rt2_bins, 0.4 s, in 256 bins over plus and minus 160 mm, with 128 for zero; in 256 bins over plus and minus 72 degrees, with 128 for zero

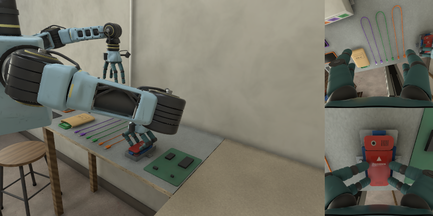R 421 -90 26, 1 -2 -100, 29 -96 2, 35, tips 19 -25 109, 19 26 110, -19 26 110, -19 -25 109. L 459 210 253, 0 0 -100, 0 -100 0, 112, tips 19 66 131, 19 -66 131, -19 -66 131, -19 66 131. Base. Camera 5 -716 474, 61 72 -34, 78 -63 6

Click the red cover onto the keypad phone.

0 128 128 159 128 128 128 141 128 123 133 128 132 132 128 132 132 128 123 133 128 128 128 128 128 128 0 128 128 128 128 128 128 128 128 128 128 128 128 128 128 128
